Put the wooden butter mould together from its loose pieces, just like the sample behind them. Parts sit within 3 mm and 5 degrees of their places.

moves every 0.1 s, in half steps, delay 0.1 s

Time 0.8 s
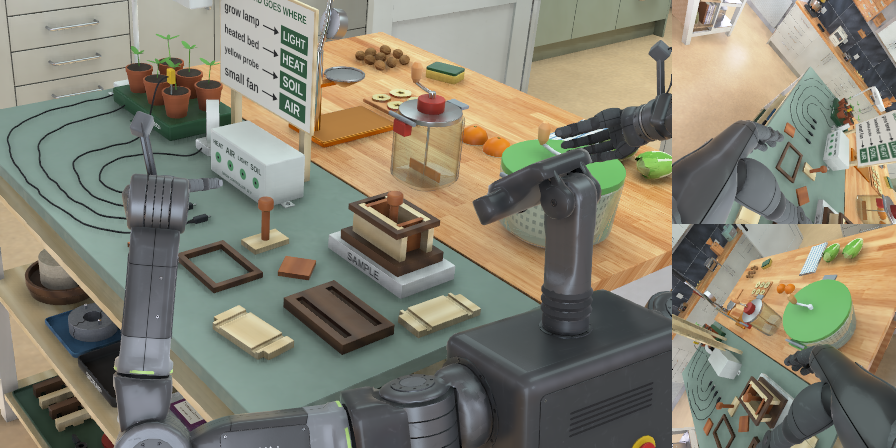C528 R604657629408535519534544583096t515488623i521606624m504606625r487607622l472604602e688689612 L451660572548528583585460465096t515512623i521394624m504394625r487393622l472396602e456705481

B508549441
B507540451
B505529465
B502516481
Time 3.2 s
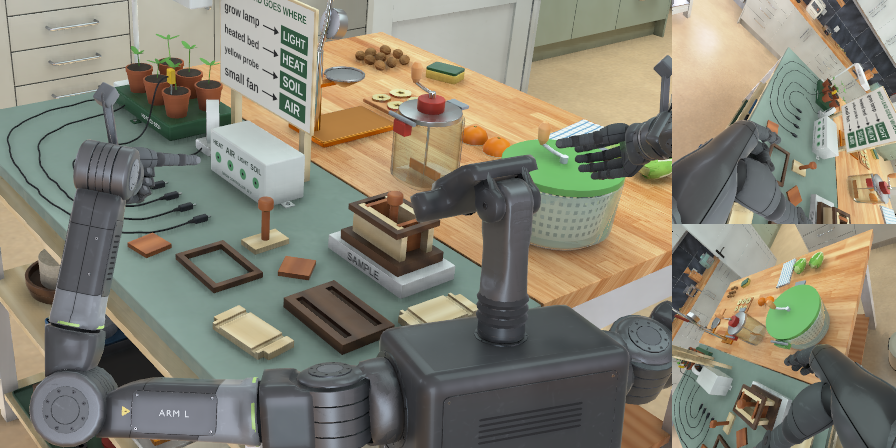C528 R604657618414535536549544575096t515488623i521606624m504606625r487607622l472604602e683689581 L444660590563528573577460449072t515512623i515395624m507457575r490460567l479461561e428705503

Ri502500500m502500500r501448487l503463506
Ri502500500r502439457l507439486
Rr502461448l506449460
Rr502488463l504476457
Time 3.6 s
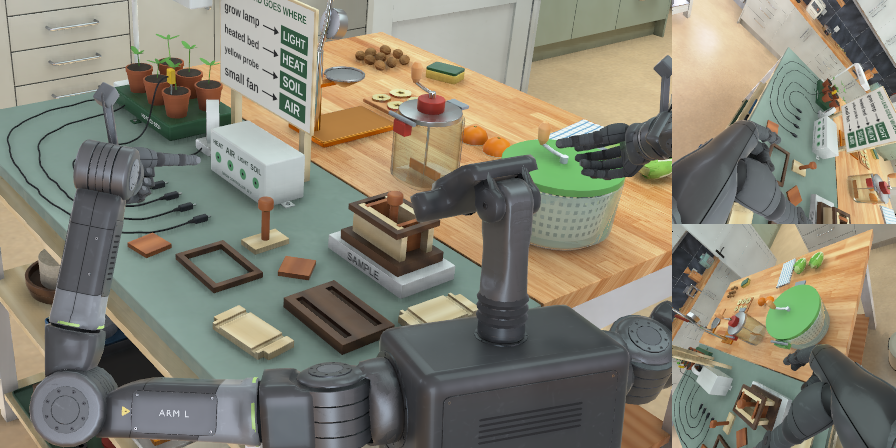C528 R604657618414535536549544575096t515488623i523605624m506606625r489544592l477550598e683689581 L444660590563528573577460449072t515512623i515395624m507457575r490460566l478461560e428705503

Rr501499489l500496474
Rr500500498l500501490
R499500498t500502501i500494501m500497500r500500497l500501495 Lt500497501i500504501
R490508494493498503500t500508501i500489501m500492500 L506500499498502501500i500507502
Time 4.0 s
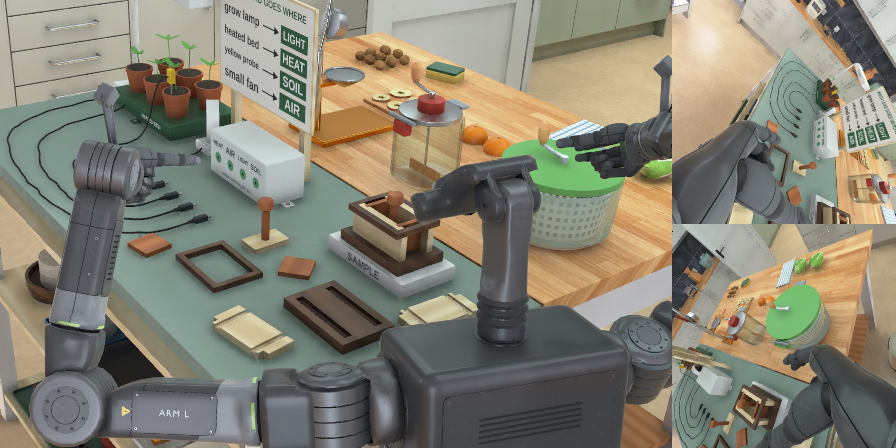C528 R604657618414535536549544575096t515488623i523605624m506606625r490540569l479539561e683689581 L444660590563528573577460449071t515512623i515395624m507457575r490460566l478461560e428705503

R481520487484498508500t500511501i500486500m500488500 L513502500t500489503i500514504m500500498r500500498l501499498
R464540480469496515500t500513501i501488500m500488500 L524506504495504503500t500499500i500501500m500499500r500500499l501500500
R451554470458494520500t500512500i501488500m500488500 L531510505493508503500t499500500i500496499
R443562465449494524500t500512500i500487500m500488500 L537510507493510503500t500503499m500500501r500500501l500500501
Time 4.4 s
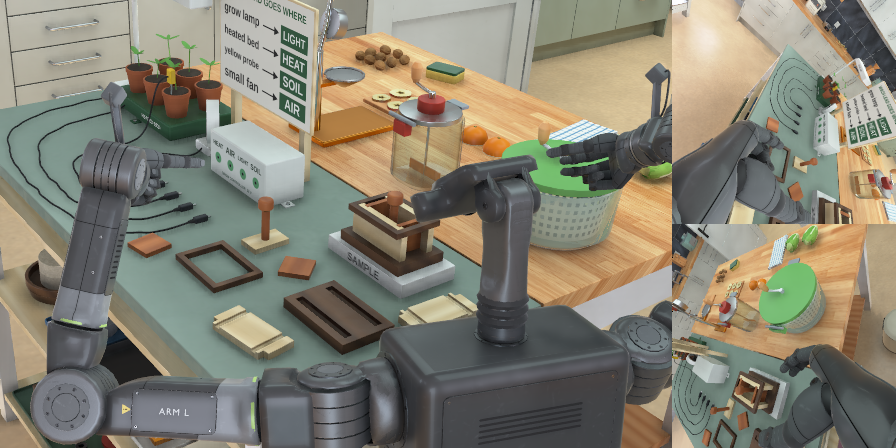C528 R597664614409533527542562566070t515503625i524586625m506590625r490540566l479539559e682690583 L448661591565532570576460448063t515507624i515402626m507456574r490460565l479461559e428704505

R444560460446494526500t500511500i500488500m500488500 L539512508493510503500
R446554457446496526500t500511500i500488500m501488500 L541512507491508504500
R449546453445498524500t500510500i500490500m501488500 L541512507492508506500
R453540452442500523500t500510500i500495500m500489500 L541512507492510506500
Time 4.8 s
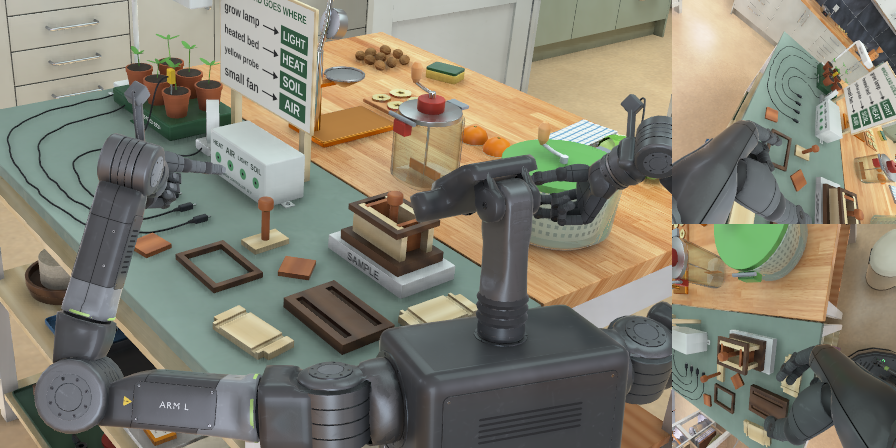C528 R587675606404525515529586542044t515516625i524572625m506576625r490540566l479539559e681692584 L455664592567537564574459446065t515508624i515399625m507456575r490460566l479461560e428704509

R455532453444500522500t500509500i500497500m500495500 L539512508491510504500
R458524453444500522500t500503500m500497500 L541512507493510503500
R463516455444502522500e502510499 L540512505493508503500
R466508456443504520500t500506499i499496500m500495499r500500499e502506499 L540514505494508505500
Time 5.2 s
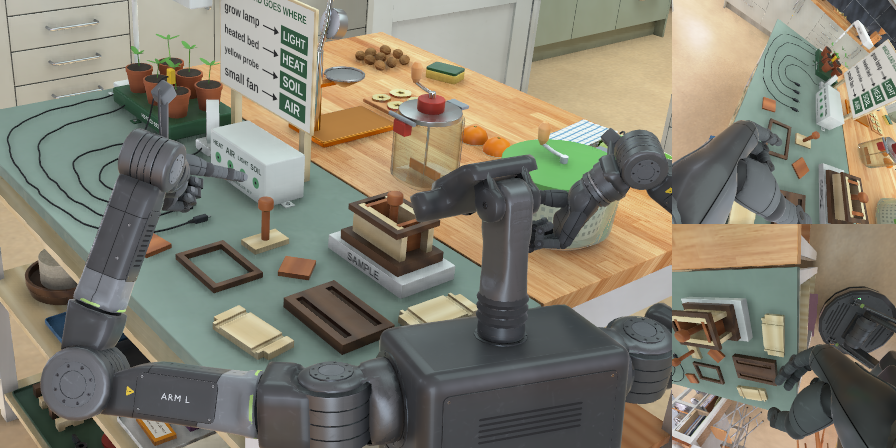C528 R577681597401514508515599504029t515524625i524567625m507569625r490540566l479539559e680695585 L463667594570542557571458444065t515508624i515399625m507456575r490460566l479461560e429704515

R469504457442504518500t500502500i499500500m500499500r500501500 L540514505496506506500
R470498459442504518500t500501500i500501500 L540516505498506505500
R473490462442504518500 L537516504498504505500
R475484465442504518500 L537518504498504505500
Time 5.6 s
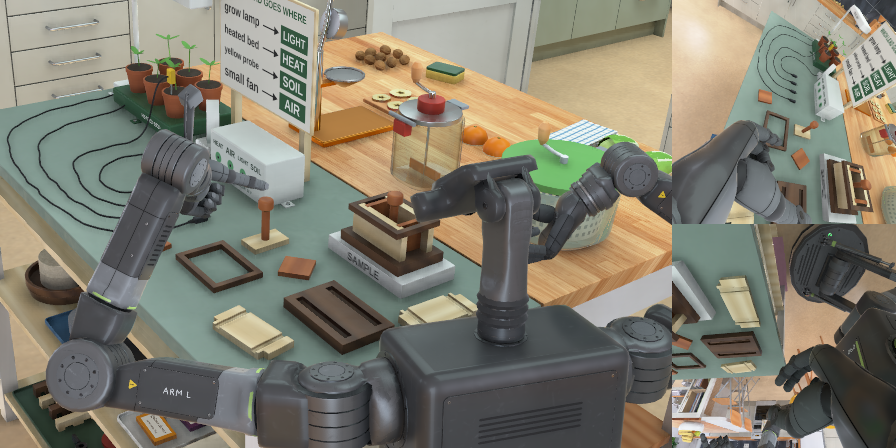C528 R570681588400504508501593464026t515526624i523567625m507567625r490541566l479539559e680696586 L471671595571546553570459442065t515508624i515399625m507456575r490460566l479461560e430704519

R477478471441504517500 L537518504498504505500
R479474475443504516500 L538518506498504505500
R479470479443504516500 L538516506500504504500
R482466484443506516500 L537516504500504504500
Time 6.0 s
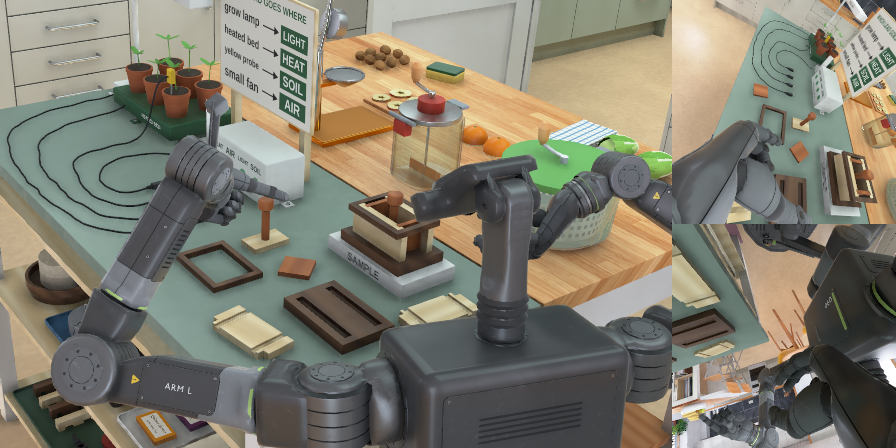C528 R565676582401496512488567426026t515526624i524567625m507567625r490541566l479539559e679699587 L480675596570550551570461440065t515508624i515399625m507456575r490460566l479461560e431705523

R484462490441506517500 L537518504498504505500
R487458495443504516500 L537518504498504505500
R488456499443504516500 L538518506498504505500
R490454507443504516500 L537518504499504507500
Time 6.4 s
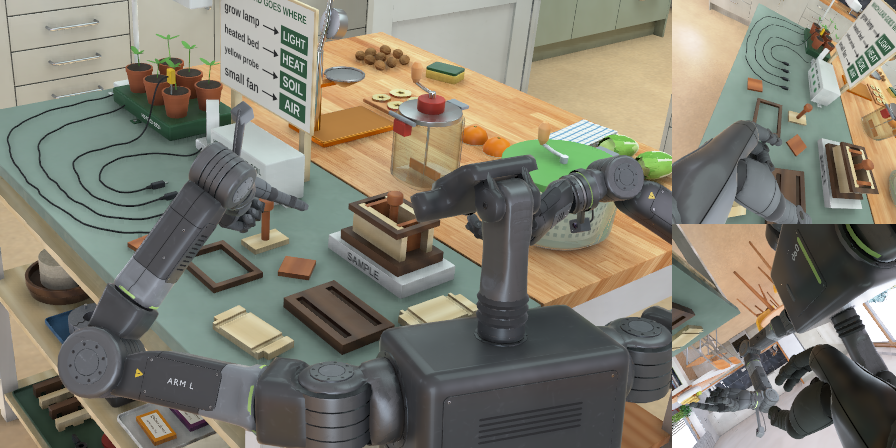C528 R562668582402492518480534408026t515526624i524567625m507567625r490541566l479539559e679700588 L487679598570553548570463439065t515508624i515399625m507456575r490460566l479461560e432705526

R491454513443506516500e500504500 L539516504498504505500
R493452519443506516500 L539516504500504504500
R495452522443506516500 L540516505500504504500
R497454530443506516500 L537520504498504505500
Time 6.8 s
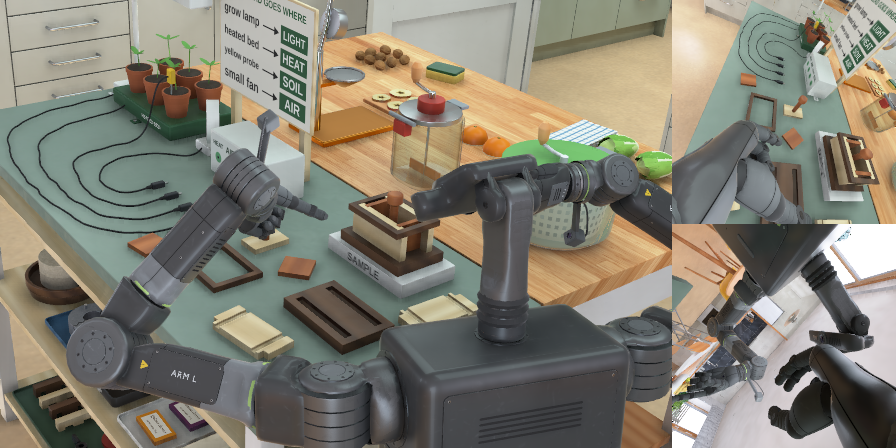C528 R560658586404491526475487404026t515526624i524567625m507567625r490541566l479539559e678702589 L495684599569556546570466437065t515508624i515399625m507456575r490460566l479461560e434705532

R497454537441506517500 L537518504498504505500
R501458544443506516500 L537518504498504505500
R503460547443506516500 L537516504499504507500
R505460553441506517500 L537518504499504507500
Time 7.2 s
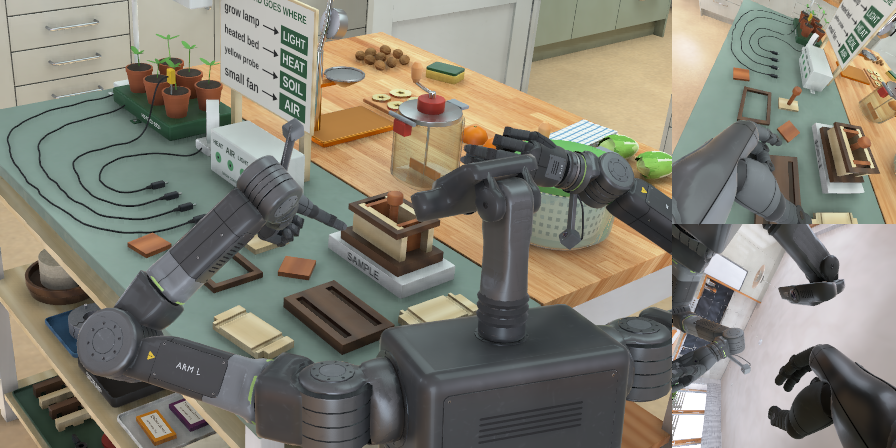C528 R560650594406493533474452416026t515526624i524567625m507567625r490541566l479539559e677703590 L502688600568559543569467436065t515508624i515399625m507456575r490460566l479461560e436705536

R506464555443508516500 L537516504500504504500
R507472561442508514500 L539516504500504504500e509490518
R508476565442508514500 L539518504500504504500e506480513
R510482568442508514500 L537518504498504505500e508484516
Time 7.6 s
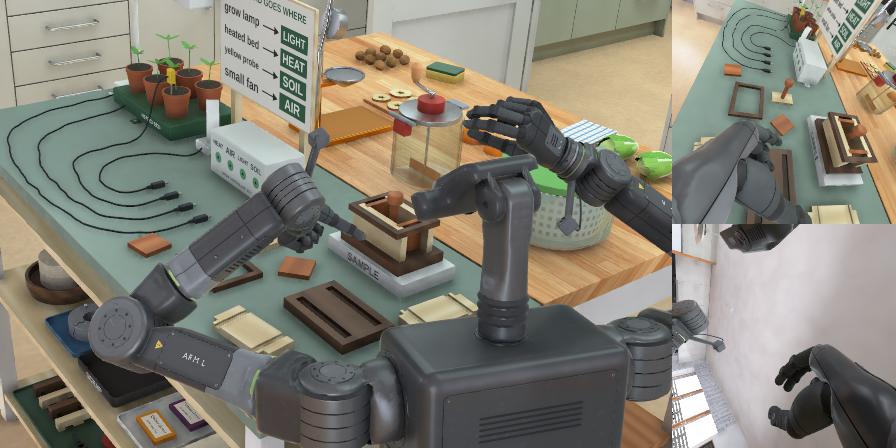C528 R562644607408499539478420445026t515526624i524567625m507567625r490541566l479539559e676704591 L510692601567562541569470434065t515508624i515399625m507456575r490460566l479461560e439704542

R510488573442510514500 L537518504498504505500
R511494574443510511500 L537516504498504505500
R513502574443510511500 L537518504498504505500
R514508571443510511500 L537518504498504505500
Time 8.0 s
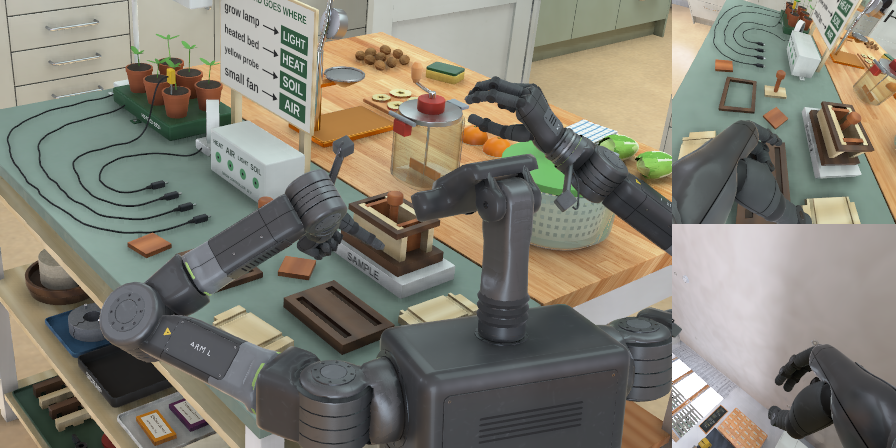C528 R564643623410508544483403483026t515526624i524567625m507567625r490541566l479539559e675705592 L518696603565565538568471433065t515508624i515399625m507456575r490460566l479461560e442702547

R514518571441510510500 L537518504501504506500
R514522571442508508500 L537518503500504504500
R515528568441508506500 L537516503500504504500
R514534562441508506500 L537518504498504505500e520484524
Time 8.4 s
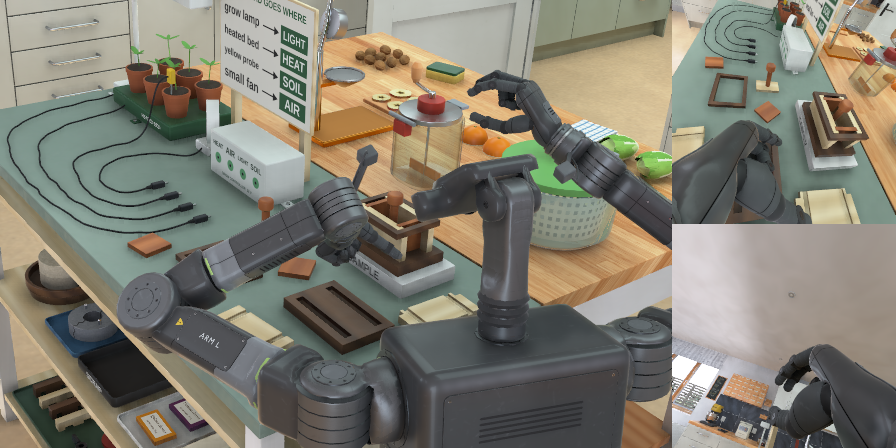C528 R567648638412520543490404525026t515526624i524567625m507567625r490541566l479539559e675703592 L525700604564568536567473431065t515508624i515399625m507456575r490460566l479461560e446702553

R510542553442506503500 L536518505499504507500e515474517
R509550547441504501500 L536518505500506509500e518478520
R508554540440504500500 L535518503501506511500e525486526
R507556534442502499500 L535520503502508513500
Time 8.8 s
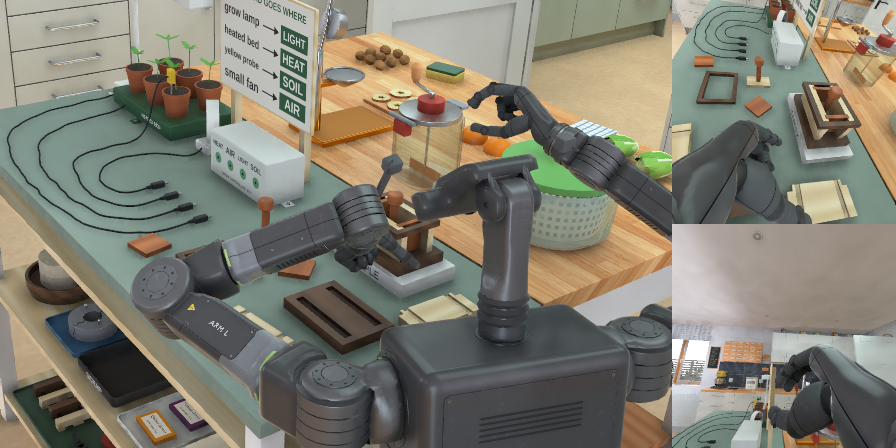C528 R569658649413535534494423563026t515526624i524567625m507567625r490541566l479539559e676700591 L533704605561572533566477429065t515508624i515399625m507456575r490460566l479461560e450698558

R507556528442498499500 L535520503502508514500
R503556516441494497500 L535522503502508514500
R502556504441492497500 L535522503503508516500
R499556494441490497500 L535522503503508516500
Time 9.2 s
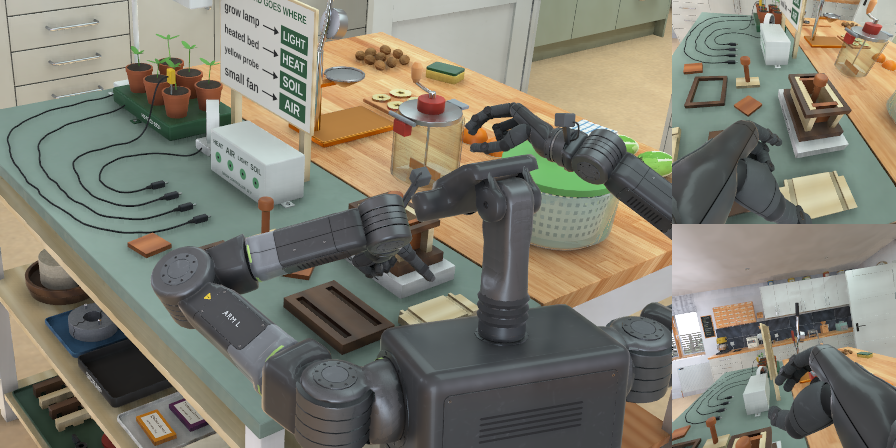C528 R571671654413546515492455589026t515526624i524567625m507567625r490541566l479539559e675698591 L540709607555577531564484425065t515508624i515399625m507456575r490460566l479461560e456697563

R499554485441486497500e495496504 L535520503502508514500
R500548478444482498500e495498504 L537522503502508514500
R501538469446478499500e494502505 L537522503503508516500e532476520
R501528460447474501500 L534522502503508516500e527466516
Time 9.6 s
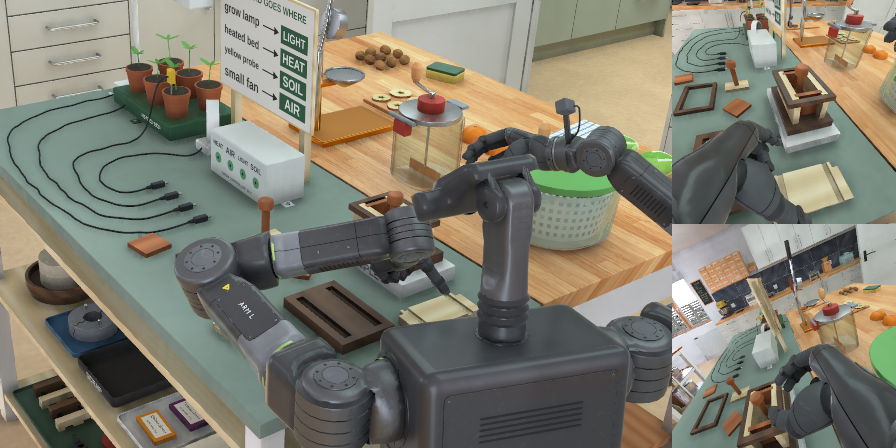C528 R571682650413548486482495598026t515526624i524567625m507567625r490541566l479539559e675698592 L548715608548583529561493421065t515508624i515399625m507456575r490460566l479461560e464696569

R501516451449470504500 L530522503504508514500e531472514
R502512448452468505500 L525532501502506510500
R501508451456470505500 L518536500502504508500
R501508460466476503500 L511534499
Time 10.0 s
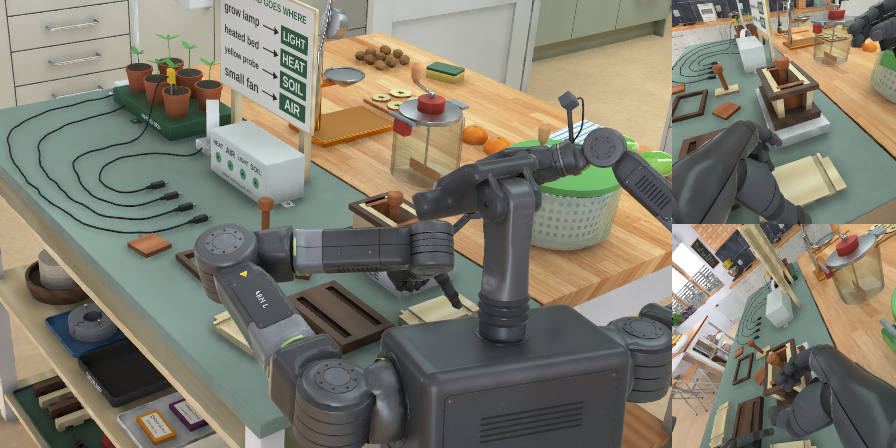C528 R572686639418534454462527588026t515526624i524567625m507567625r490541566l479539559e673700593 L554721609542586529557500418065t515508624i515399625m507456575r490460566l479461560e470691572

R500504471477484502500 L504526498501502502500
R499500485487492502500 L500514496
R499498494496496500500 L498504496
hold
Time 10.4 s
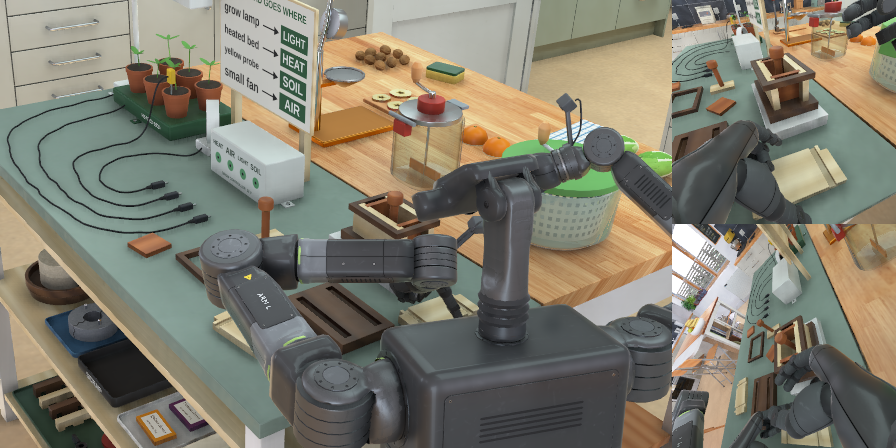C528 R572686634423525441453539579026t515526624i524567625m507567625r490541566l479539559e672702594 L555726609541587529556501417065t515508624i515399625m507456575r490460566l479461560e471694573

hold
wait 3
R497496495 L498494496
R497496493
R497496495
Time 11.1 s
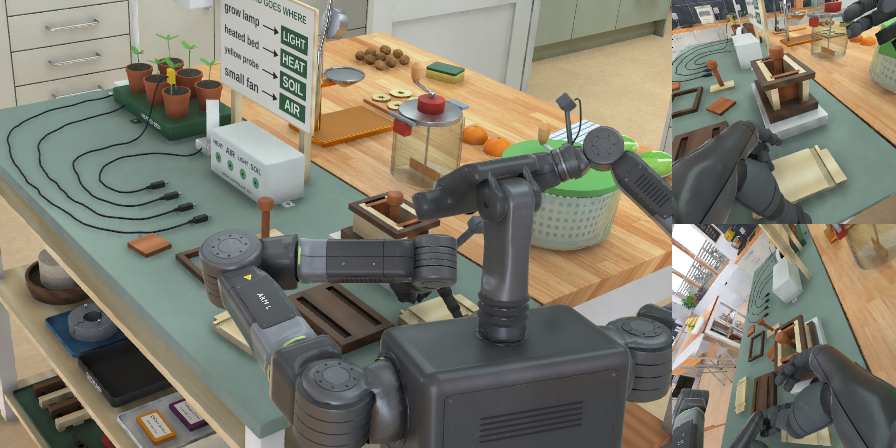C528 R572686634423525441453539579026t515526624i524567625m507567625r490541566l479539559e672702595 L555725609541587529556501417065t515508624i515399625m507456575r490460566l479461560e471694573

L496498497
hold
L498498496
L496502497t500494500i500505500
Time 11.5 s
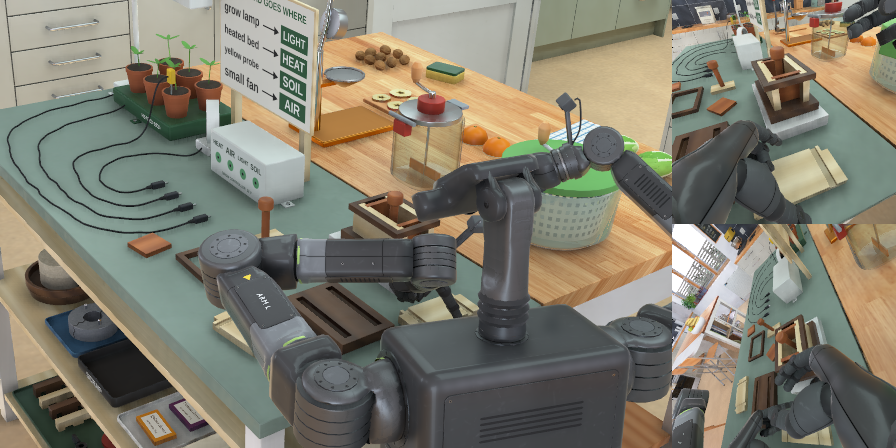C528 R572686634423525441453539579026t515526624i524567625m507567625r490541566l479539559e672701594 L554725609541587529556501417065t515508624i515399625m507456575r490460566l479461560e471694573

L491512495500498500500
L487524495t500495500i500505500
L487532495500498500500t500495500i500505500
L489530496t500494500i500505500e494514496
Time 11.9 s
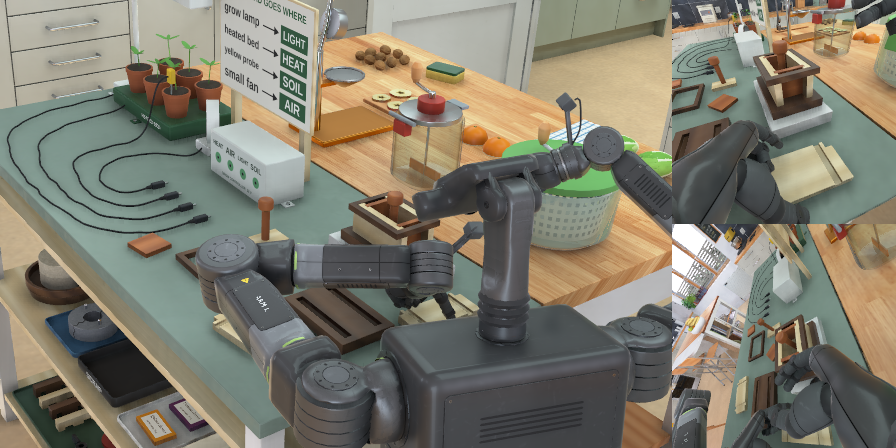C528 R572686634423525441453539579026t515526624i524567625m507567625r490541566l479539559e672701595 L553729608540587529557501418056t515502624i515405625m507456575r490460566l479461560e470696573

L495520498i500505500
Lt500495500i500505500
L499502498t500495500i500505500
Lt500495500i500505500
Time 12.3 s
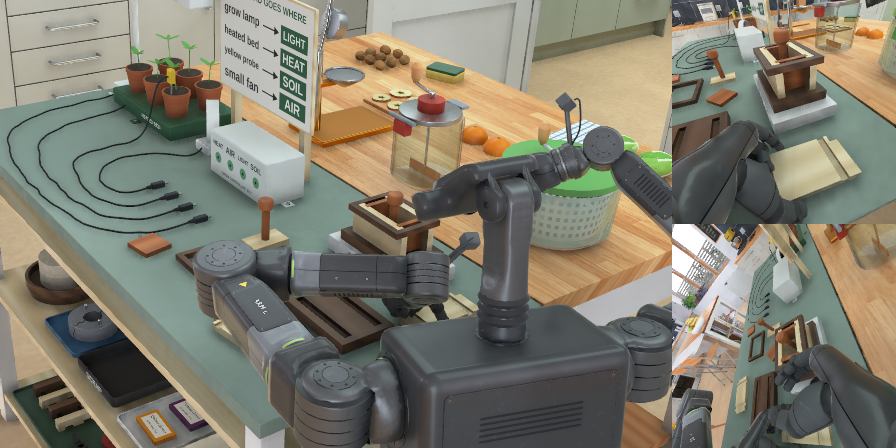C528 R572686634423525441453539579026t515526624i524567625m507567625r490541566l479539559e672702595 L552733608540587529557501418044t515494624i515413625m507456575r490460566l479461560e469698572

Lt500495500i500501500
Li500505500m500500499r500500499
Lt500491500i500510500m500500497r500500497l500500498
Lt500487500i501514500
Lm500500497r500500497l501500497
Lt500486499i501514499m500500497r500500497
Lm500500497r500500497l501499497
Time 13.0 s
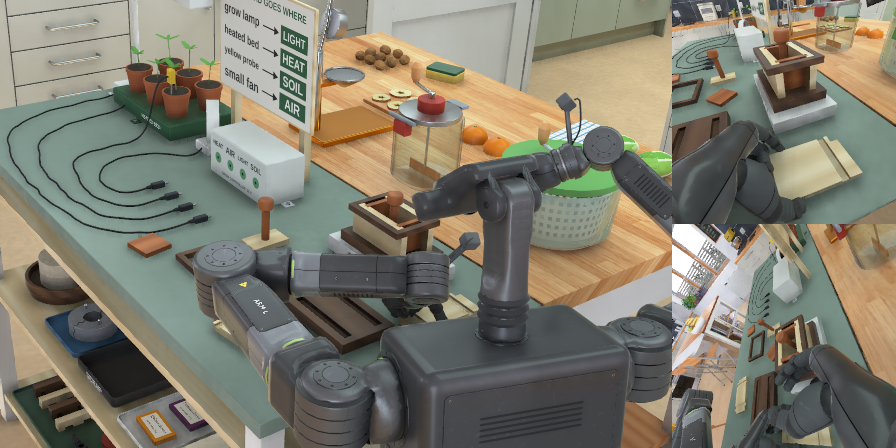C528 R572686634423525441453539579026t515526624i524567625m507567625r490541566l479539559e672702595 L552733608540587529557501418042t515492624i515414625m507456570r490460562l479461557e469698572

Lm500500497r500500497
L498496496
R494496496 L498488496m500500497r500499497l500500498
R490492494 L498478496
R484488490 L496464497503506507500m500500497l500500498
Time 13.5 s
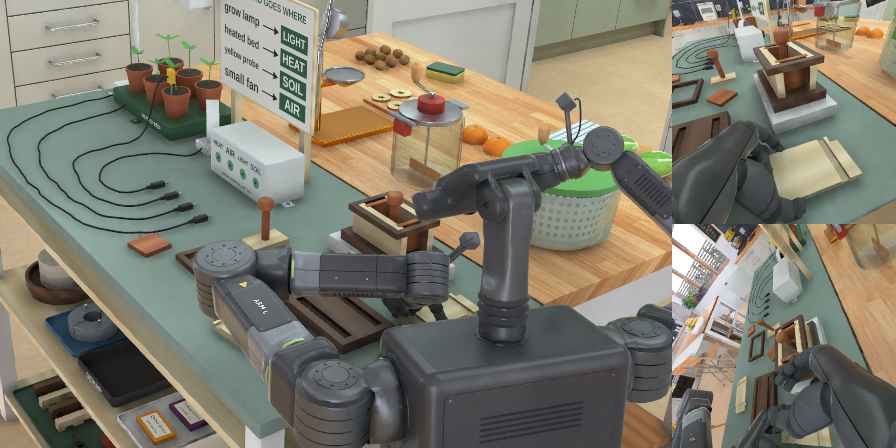C528 R572686634423525441453539579026t515526624i524567625m507567625r490541566l479539559e672702595 L552732608540587529557501418042t515492624i515414625m507456567r491460559l479460554e469698572

R481488487 L493452499507514514500t501486500r499499498l500499498
R476490487 L489444501509524524500
R473490486 L485442501513532532500m500499499r499499499l500499499e484442481
R473494486 L484444499514536535500e480442476
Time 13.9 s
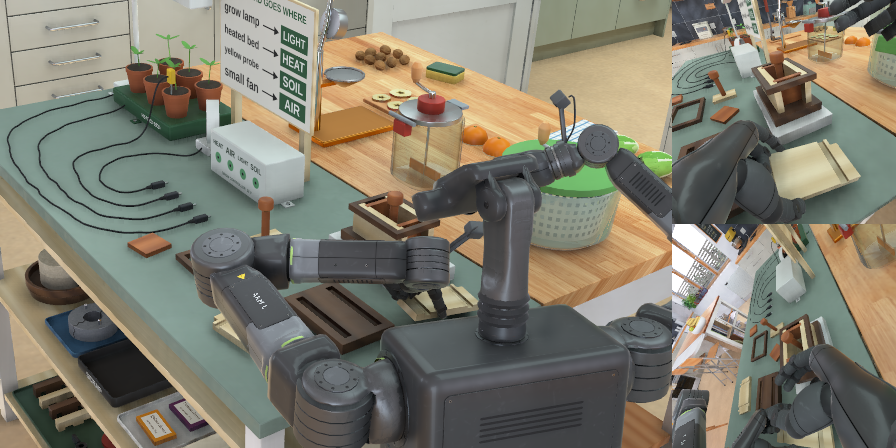C528 R568684632423525441453539579026t515526624i524567625m507567625r490541566l479539559e670701597 L550723608533590529546511412042t514492625i515415625m507456564r490459556l479459551e467688570

R473496486 L481444498515538537500
R473500486 L481446498514538538500t502486499m500499499r500498500
R471498485 L479446501514538538500
R471500485 L479446501514540538500
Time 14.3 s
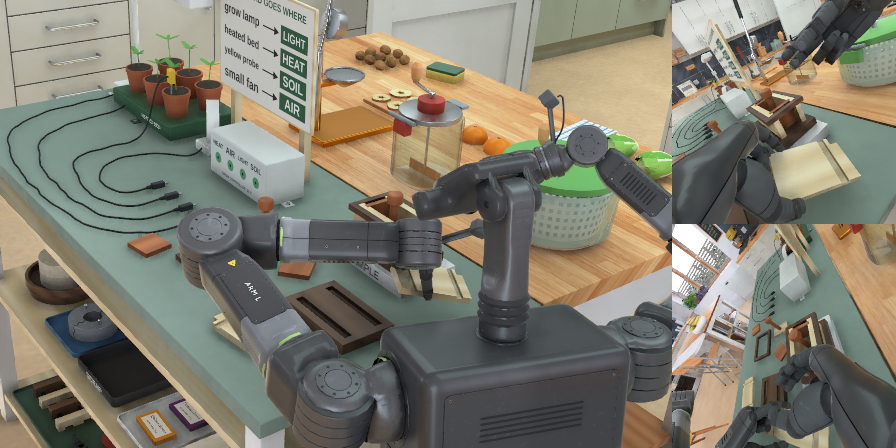C528 R562684629423525441453539579026t515526624i524567625m507567625r490541566l479539559e668700598 L546712609516594531516529406043t515492625i515415625m507455563r490457556l478459551e462679564

R473498484 L478448500514540535500
R473500484 L477448498515538537500
R473500486e494488505 L475448499515538537500
R473504486e492492506 L475448499515538537500e471474458
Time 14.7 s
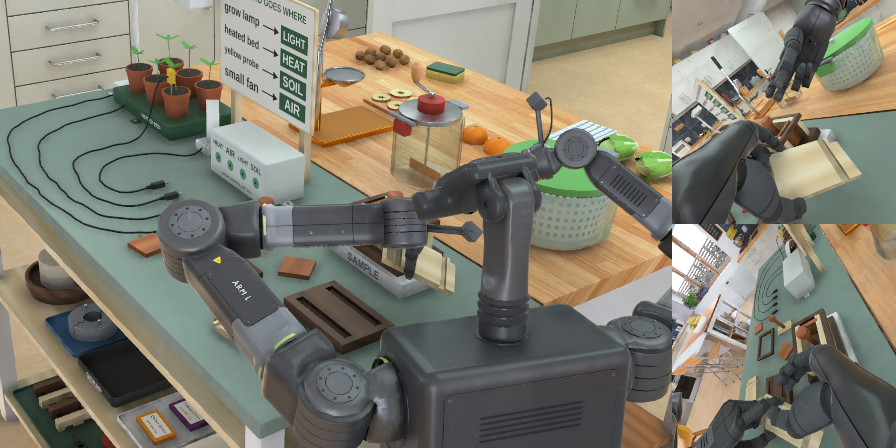C528 R558684627423525441453539579026t515526624i524567625m507567625r490541566l479539559e666700600 L541703609502593537485537408043t516492624i515415625m507455562r490457556l478459551e458674559

R476508487502502499500 L475450499515538537500
R473512486 L474450497514538538500
R473514484 L472452498514540538500
R467512478 L471454498515538537500
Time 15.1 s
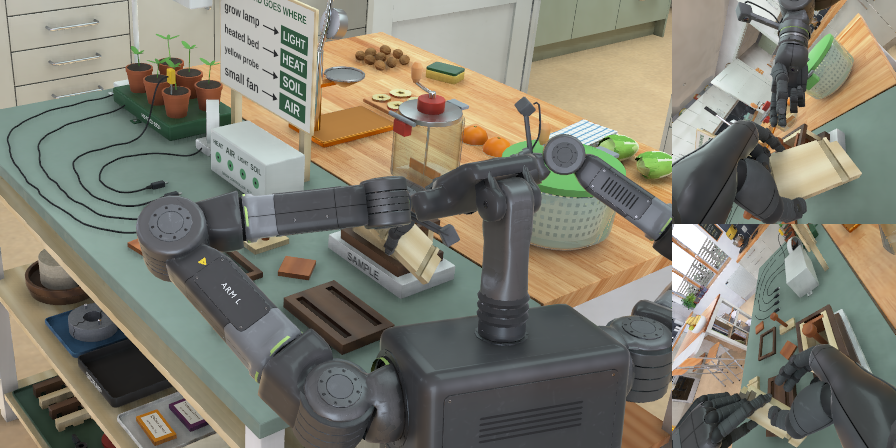C528 R553686625423526442453539579026t515526624i524567625m507567625r490541566l479539559e665699601 L536693610490587548452537421043t516492624i515415625m507455562r490457556l478459551e452670551

R466512474 L471460498514534533500
R471508476 L477468498510526526500
R480504481 L484478499506518517500
R491502491 L493490499504508509500
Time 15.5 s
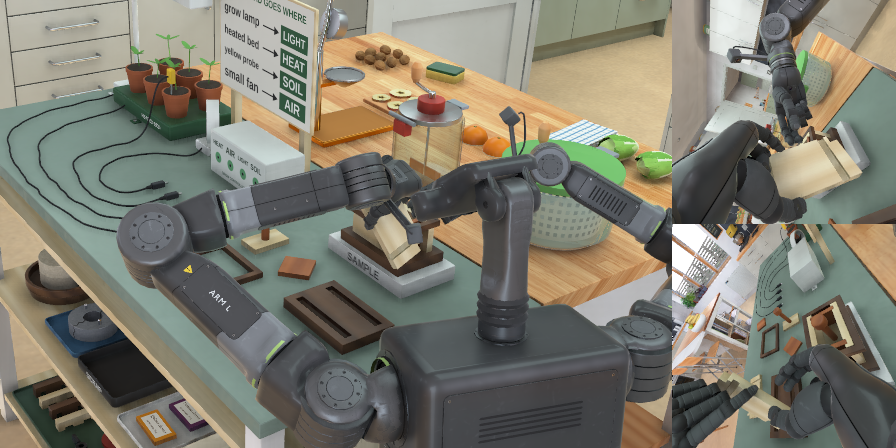C528 R546689621423526442453539579026t515526624i524567625m507567625r490541566l479539559e662699602 L530685611483579559427529439043t516492624i515415625m507455562r490457556l478459551e447669544

R497500495 L497496499502504504500
hold
hold
hold
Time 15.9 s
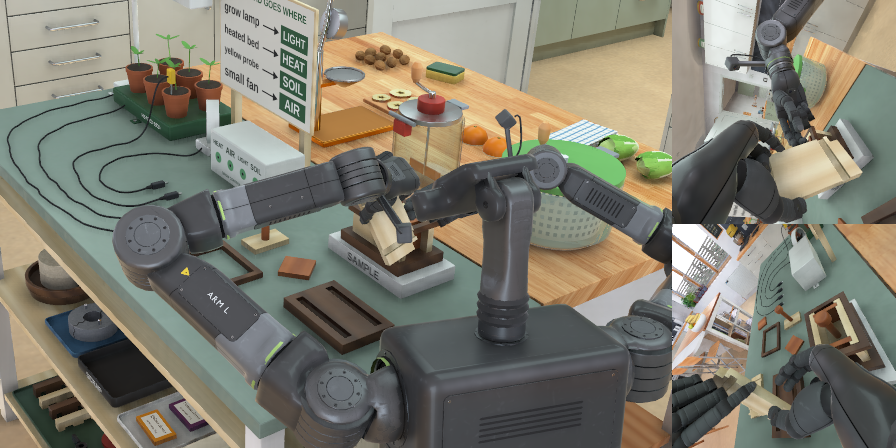C528 R545689620423526442453539579026t515526624i524567625m507567625r490541566l479539559e662699603 L529684611482578561423527442043t516492624i515415625m507455562r490457556l478459551e447669543

hold
hold
R500498500 Lt499486499
hold
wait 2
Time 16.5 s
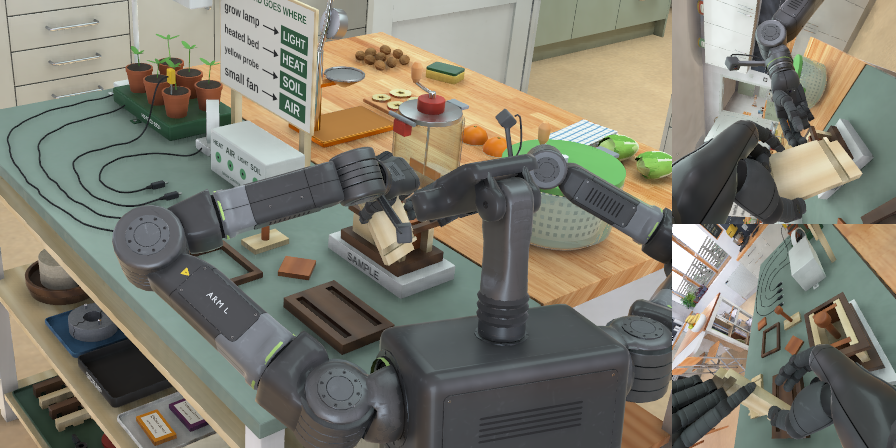C528 R545689620423526442453539579026t515526624i524567625m507567625r490541566l479539559e662699603 L529684611482578560423527442043t515492624i515415625m507455562r490457556l478459551e447670543

R493500490
R482502482502500499500
R473506475504500498500
R467508473504500498500
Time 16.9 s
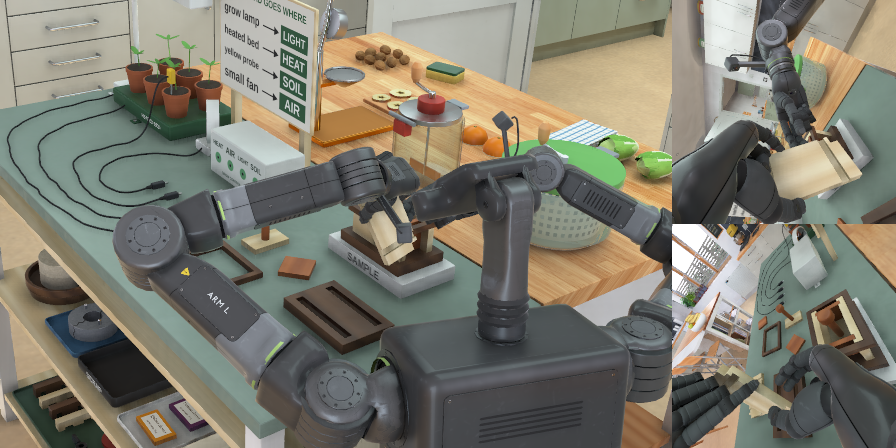C528 R543690618423527442453538580026t515526624i524567625m507567625r490541566l479539559e661699603 L529684611482578560423527442043t515492624i515415625m507455562r490457556l478459551e447670543

R473508475
R482504484
R491500491
hold
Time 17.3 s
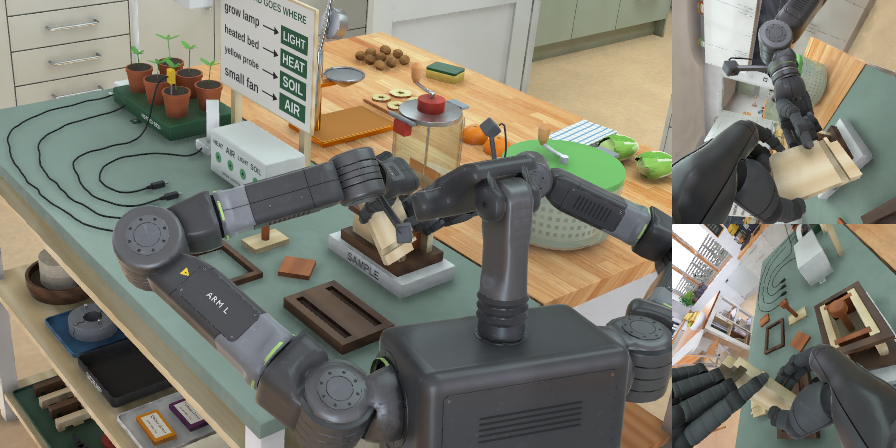C528 R538692614423528442454538580026t515526624i524567625m507567625r490541566l479539559e658699605 L529684611482578560423527442043t515492624i515415625m507455562r490457556l478459551e447669543

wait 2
Rt500507500i498497500m498496500 Lt502486499
Rt501515497i498493498m498493497
Rt502515496i499493498m498493497
Rt502515496i500493498m499493497
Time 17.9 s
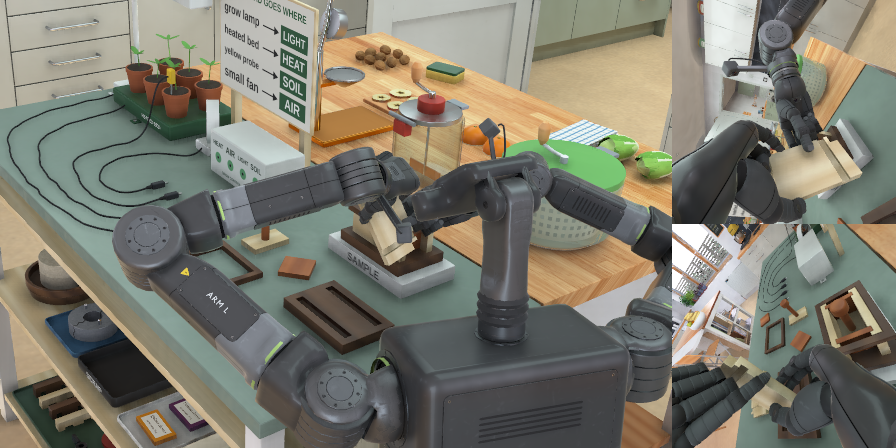C528 R538692614423528442454538580016t515533624i522564625m505563625r490541566l479539559e658699605 L529684611482578560423527442043t516492624i515415625m507455562r490457556l478459551e447669543

Rt502515495i500493498m500493497
Rt502515495m500493497
Rt502516494i499493498
Lt499486499
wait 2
Lt500493500i501507500
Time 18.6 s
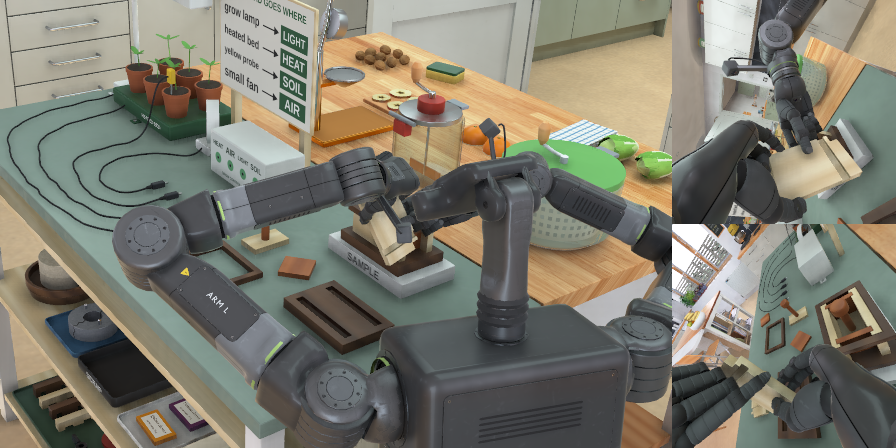C528 R538692614423528442454538580009t516537623i522562624m504562623r490541566l479539559e658699605 L529684611482578560423527442043t516492624i515415625m507455562r490457556l478459551e447670543

Lt501500500i500501500
L502496495t500501500i500499500
L503492492t500501500i500499500
R497498499504496500500 L505484482t500502500i500498500
R495496498511492499500 L505476473498500501500t500502500i500497500
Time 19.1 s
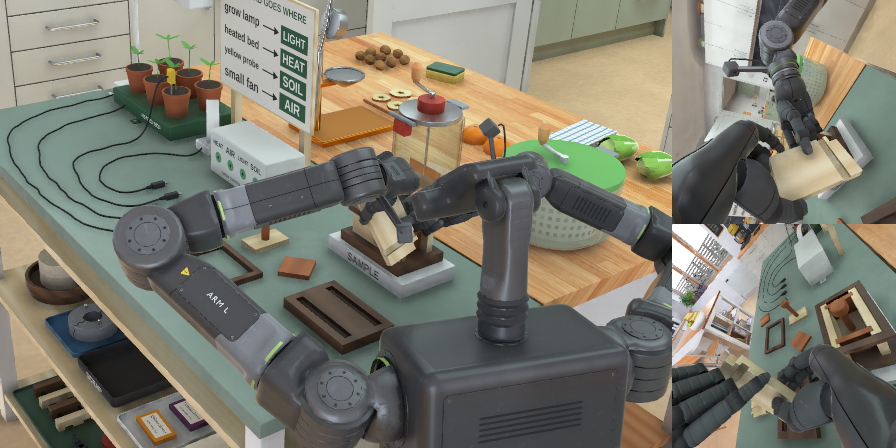C528 R538692614423528442454538580009t516538623i522562624m504561623r490541566l479539559e658699605 L530683610482578560423527442046t516494624i515413625m507455562r490457556l478459551e447669543

R489494496521484497500 L493462470496498500500t500508500i500492500m500501504r500502503l500500502
R484492494531476496500 L476448474493498499500t499512500i500488500m500501506r500501503l500501503
R480490494540470496500e463490520 L451438481488498499500t499509500m500500506r500502506l501502506e485484463
R477490493545466496500 L430440487486498498500m500500506r500501504
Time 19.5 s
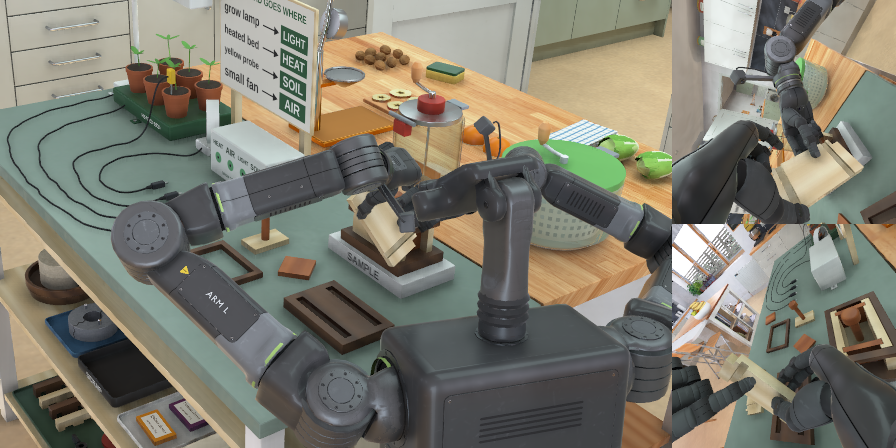C528 R536691614432540438444525579009t516538623i522562625m503561623r490541566l479539559e652698608 L527675605482580557424525441062t516505624i515401625m507456567r490458559l478459554e446665538

R476490491547464496500 L413452490484498499500m500501505r500500503l500500503
R473492490547464496500 L404470490483498497500m500501504r500500502l500500502
R469500490546462498500 L400492490483496497500r500500502l500500502
R464506488545460501500 L398506491484496499500r500500502
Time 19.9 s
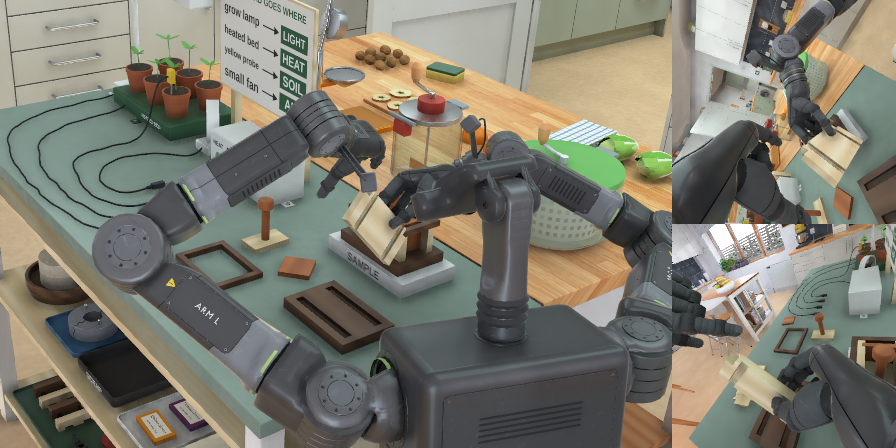C528 R532691613447559439427506569009t516538623i522562625m503561623r490541566l479539559e645697611 L512667603482585549425520437064t515507624i515399625m507456573r490459563l478460558e442667532

R458512487543458502500 L396510492482496500500r500500502e472530460
R456516486541458503500 L396510492482496500500r500501501e477524460
R456518486542460504500 L398514491484498499500r500501501
R457518485542458504500 L400520490484498499500
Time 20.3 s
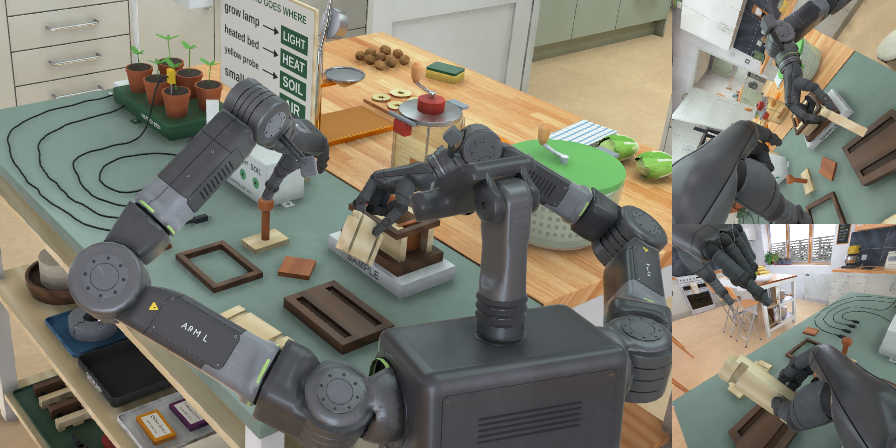C528 R524694611464576447411488544009t516538623i522562625m503561623r490541566l479539559e632697615 L490669601482591538427514433064t515507624i515399625m507456574r490459566l478461559e436673524

R458518487542458504500 L410534492484496499500
R460516486540458505500e440496504 L420548494482496500500
R467518487539456508500 L431560495484498499500
R472518487537454509500 L440562495487498500500
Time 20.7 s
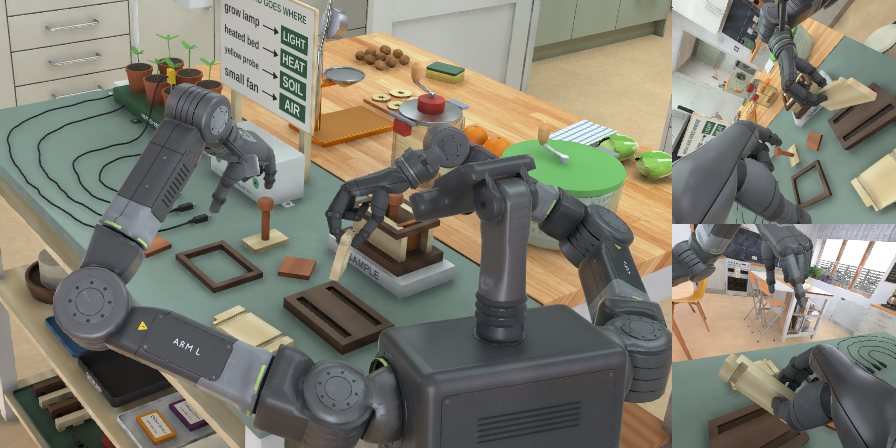C528 R515699609475589462403477510009t516538623i522562625m503561623r490541566l479539559e619698617 L471677599483595527428507431064t515507624i515399625m507456574r490460566l478461559e432680519

R477520489536454512500 L455552495489496501500
R482520491535454512500 L470534497491498500500
R487522491530454512500 L488514497
R488522493530456512500
